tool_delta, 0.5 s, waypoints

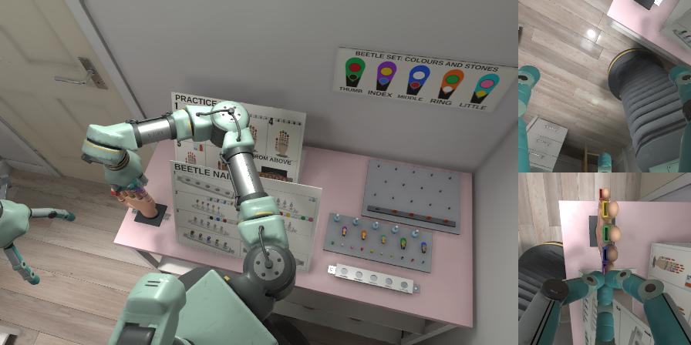R -416 898 489, -12 99 10, 70 1 72, 0, tips 0 -8 147, 7 4 147, -5 4 146. L -542 752 277, 0 100 0, 73 0 68, 142, tips 0 82 147, 71 -41 147, -71 -41 147. Base. Camera 1149, -7 87 49, 100 8 0

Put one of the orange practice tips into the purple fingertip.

R499502509505493503500t500505497i496495497m504497498 L500500500500500500500 B500500500
